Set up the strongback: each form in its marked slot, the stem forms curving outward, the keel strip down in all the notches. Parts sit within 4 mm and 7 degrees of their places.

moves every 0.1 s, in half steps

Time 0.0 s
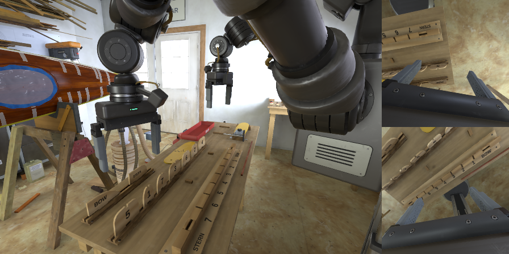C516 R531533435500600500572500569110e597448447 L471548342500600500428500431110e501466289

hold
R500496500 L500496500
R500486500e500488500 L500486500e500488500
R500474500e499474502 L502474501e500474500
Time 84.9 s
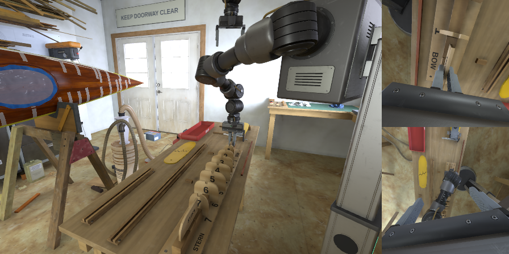C516 R552468502500600500600500495110e619400486 L561599493500600500408500540017e522499458

hold
hold
hold
L501490498
L501474498
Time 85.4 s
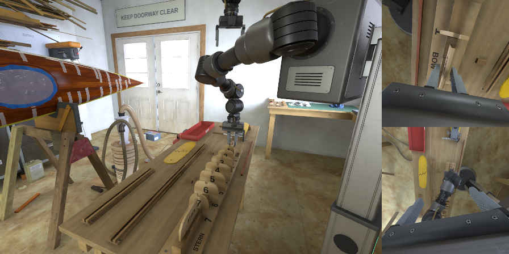C516 R552468502500600500600500495110e619400486 L561597492500600500408500540025e522499458

L500456500
L502440501
L524440497
L562456490
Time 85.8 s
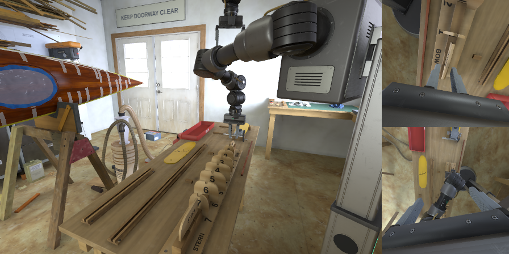C516 R551468502500600500600500495110e619400486 L564586492500600500408500540025e520492458

L588494486
L593540485
L578574486e568556517
L550582493e555558507
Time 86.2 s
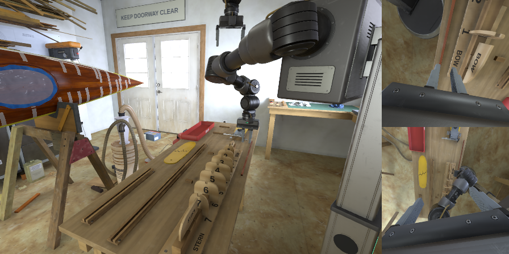C516 R552468502500600500600500495110e619400486 L581595489500600500408500540025e532498463

L525572495e534550498
L509554497e520536496
L501532498
L500514500
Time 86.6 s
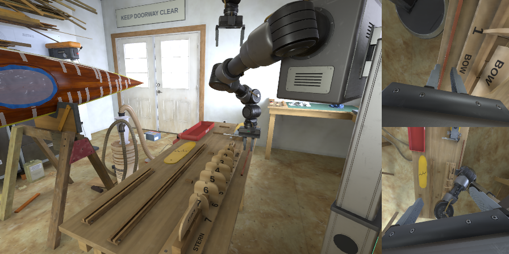C516 R551468502500600500600500495110e619401486 L583605489500600500408500540025e538506462

hold
hold
hold
L501514498
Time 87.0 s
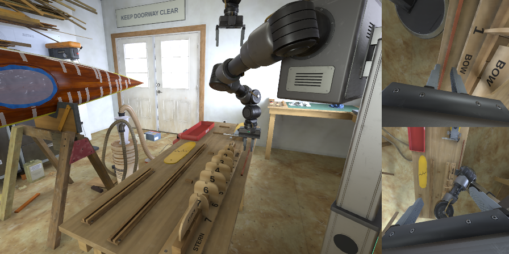C516 R552468502500600500600500495110e619400486 L583606489500600500408500540025e538506462

L499528497
L501538498
L500538500
L501530498
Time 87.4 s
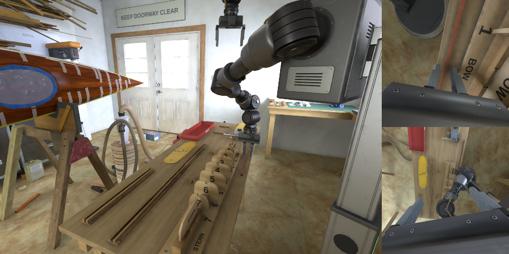C516 R552468502500600500600500495110e619401486 L583613488500600500408500540025e539511461

L500520500
L500510500
hold
hold
L500500500500500500475
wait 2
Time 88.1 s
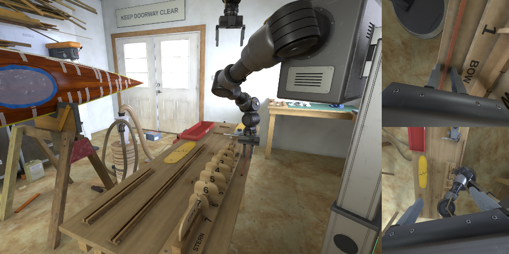C516 R552468502500600500600500495110e619401486 L583615488500600500408500540025e540513460

hold
hold
hold
hold
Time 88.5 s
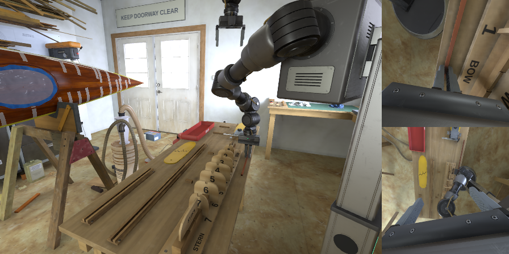C516 R552468502500600500600500495110e619401486 L583615488500600500408500540007e540513460

hold
L500496500
L500480500
L500462500
L500444500
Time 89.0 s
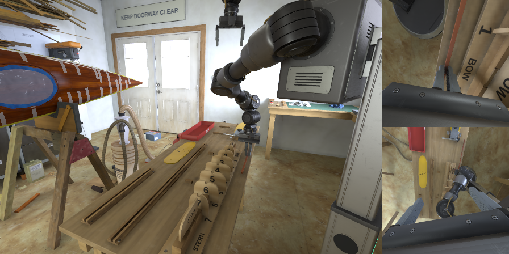C516 R552468502500600500600500495110e619400486 L583611488500600500408500540007e539511461

L501428498
L501404498
L499388497
L486386483e465406510
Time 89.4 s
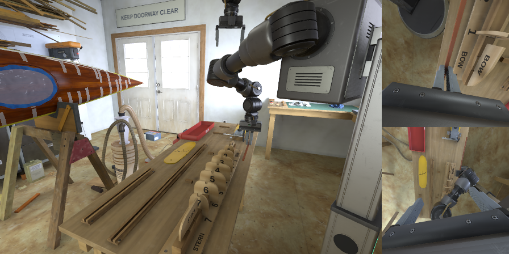C516 R552468502500600500600500495110e619401486 L583596488500600501408500540007e534499463

L470398461e455392503
L447422433e441404488
L433446412e420440467
L424468401e414466454
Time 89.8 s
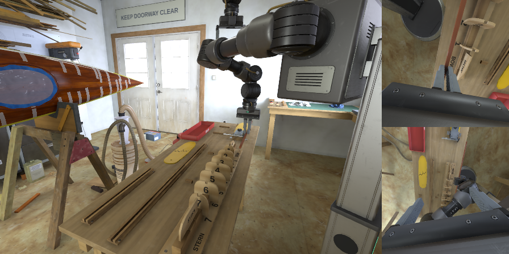C516 R552468502500600500600500495110e619401486 L574576476500600501408499540007e521481461

L423480398e421464452
L423488398e429462453
L423492397
L425498397
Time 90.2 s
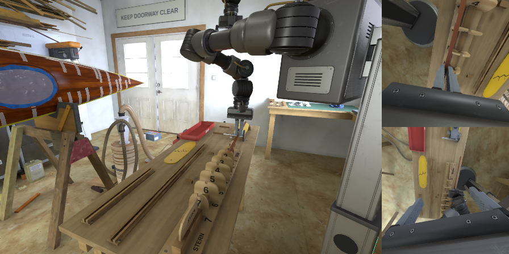C516 R551468502500600500600500495110e619400486 L558572456500600501408500540007e505475450

L423506397
L421512396
L423518398
L426526402
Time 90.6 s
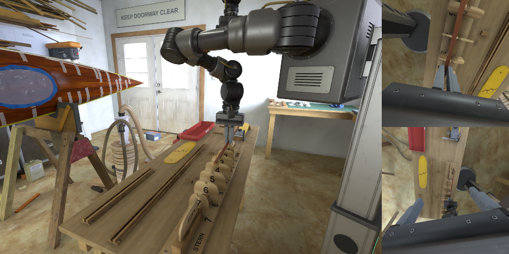C516 R552468502500600500600500495110e619401486 L542574435500600500408500540007e488479430

L430536407
L444548424
L458554445
L478550470
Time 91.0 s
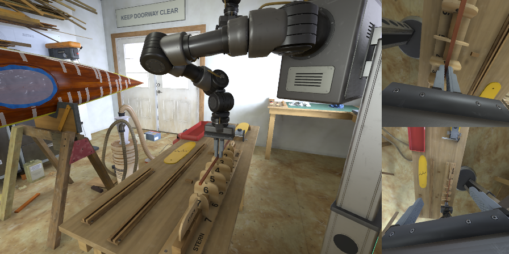C516 R551468502500600500600500495110e619401486 L530584419500600500408500540007e476488405

L491540489
L500522500
L501508503
hold
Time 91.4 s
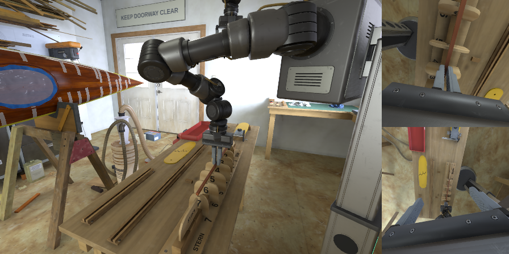C516 R552468502500600500600500495110e619401486 L529589417500600500408500540007e476493401

hold
hold
L500500500
L501504503
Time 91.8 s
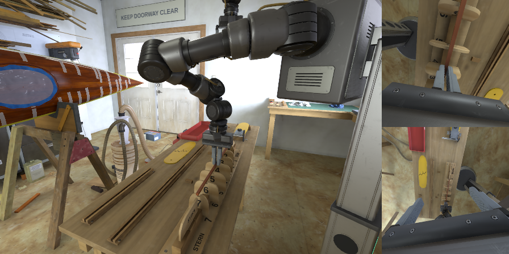C516 R552468502500600500600500495110e619401486 L529589417500600500408500540007e476493401

L501508503
L502510501
L500510500
L500512500
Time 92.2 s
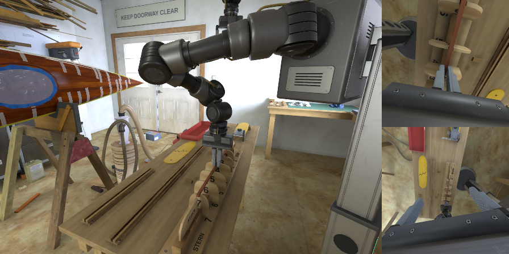C516 R552468502500600500600500495110e619401486 L529591418500600500408500540007e476495400

L500510500
L500506500
hold
hold
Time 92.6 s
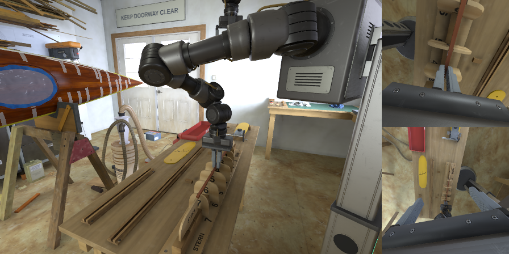C516 R552468502500600500600500495110e619401486 L529593418500600500408500540007e476496400

hold
hold
L501500498500500500525
hold
L502500501
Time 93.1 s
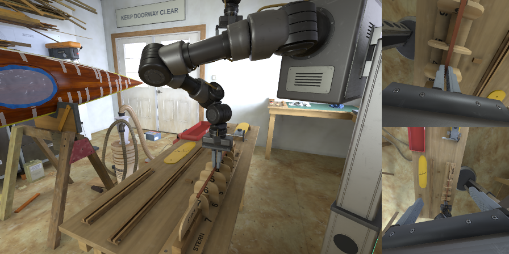C516 R552468502500600500600500495110e619401486 L529593417500600500408500540007e476496400

hold
hold
hold
hold
L500484500
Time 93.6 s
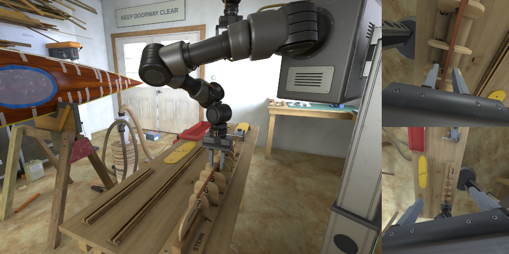C516 R552468502500600500600500495110e619401486 L529593418500600500408500540032e476496400

L498460499
L482436490
L453422475
L425428460
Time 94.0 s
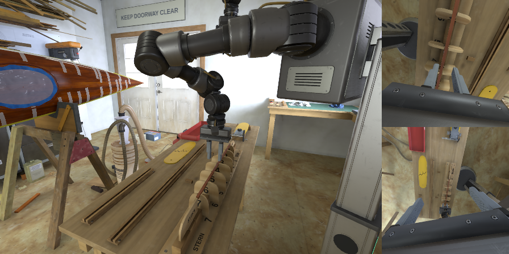C516 R552469502500600500600500495110e619401486 L525581416500600500408500540032e473486395

L403446449
L389464440e498452325
Re501498498 L385474439
L388482442
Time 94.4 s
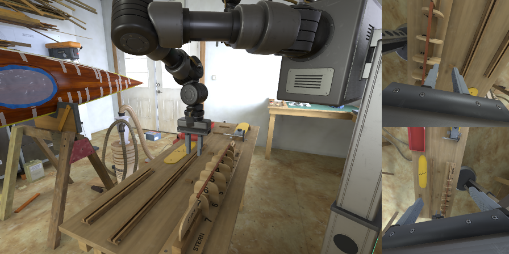C516 R551468501500600500600500495110e619401486 L503572404500600500408500540032e473475360

L388486444
L388492444
L386494443
L390498443
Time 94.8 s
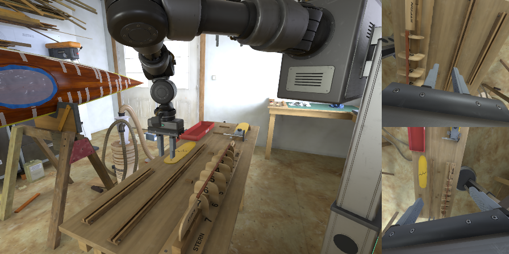C516 R552468502500600500600500495110e619400486 L480570393501600500408500540032e480475338

L397500447
L415500457
L434500469
L459500483
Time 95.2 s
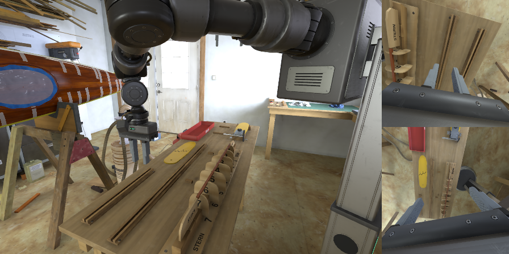C516 R551468502500600500600500495110e619400486 L462570383501600501408500540032e483476332

L483498493
hold
L500500500
hold
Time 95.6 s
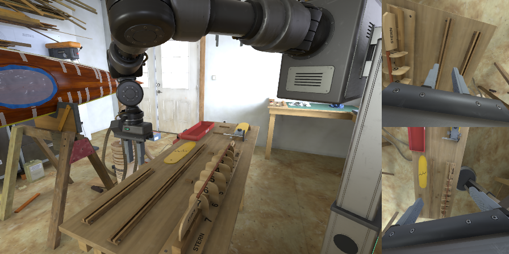C516 R552468502500600500600500495110e619400486 L459570382500600500408500540032e483476332

hold
hold
hold
hold
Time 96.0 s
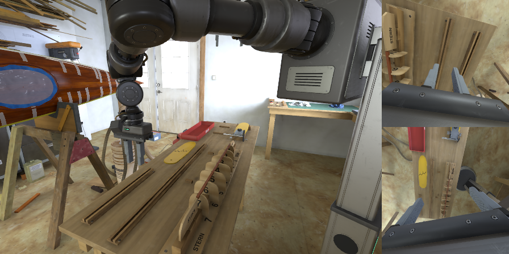C516 R552468502500600500600500495110e619400486 L459570382500600500408500540032e483476332

hold
hold
hold
hold
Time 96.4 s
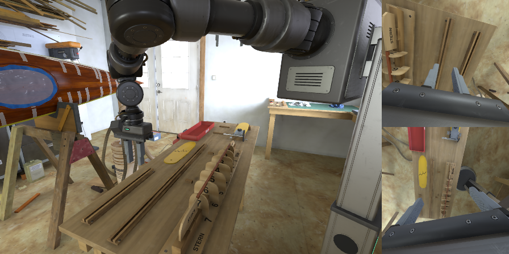C516 R552468502500600500600500495110e619400486 L459570382500600500408500540032e483476332

done
